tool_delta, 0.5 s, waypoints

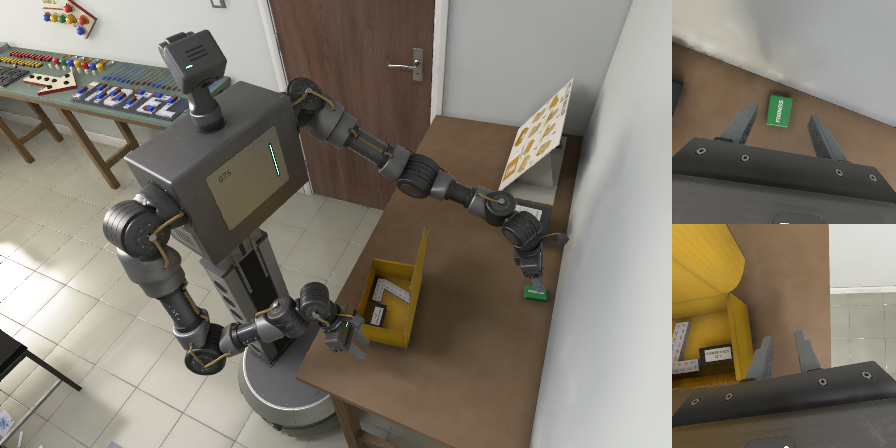R -64 1040 518, 47 87 -17, -25 -5 -97, 30. L 456 1068 718, 38 91 -12, -31 0 -95, 70. Base. Camera 1944, -9 73 68, 99 13 0

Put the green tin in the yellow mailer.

R499500501500500500500 L473500565501500497500 B500500500
